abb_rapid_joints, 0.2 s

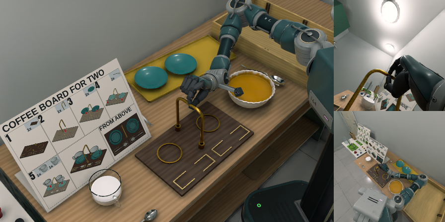R joints 71 74 -96 128 -84 -42 155, 510 -98 181, 75 62 -24, 20 13 97, 0, tips 18 35 106, 19 55 108, 7 45 63, -10 43 56, -22 42 51. Torso joints 615. Base. Camera 812 742 1090, -19 -66 -72, -96 28 -1
MoveAbsJ [71.4,74.0,-95.9,127.9,-83.9,-42.5,154.5], vmax, fine, tool0;
g_MoveTo 0.0;
Set_thumb [18.2,35.0,105.8];
Set_index [18.9,54.7,108.2];
Set_middle [6.6,44.7,63.0];
Set_ring [-10.0,42.5,56.0];
Set_little [-21.9,41.9,50.9];
Set_torso [615.4];
Set_base [0.0,0.0,0.0];

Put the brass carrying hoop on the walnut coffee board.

MoveAbsJ [70.4,73.5,-96.3,127.6,-84.6,-44.0,154.5], vmax, fine, tool0;
Set_thumb [18.8,41.0,102.6];
Set_index [19.6,49.8,104.8];
Set_ring [-10.5,42.1,56.6];
Set_little [-21.2,41.1,51.5];
Set_base [0.1,0.3,0.0];
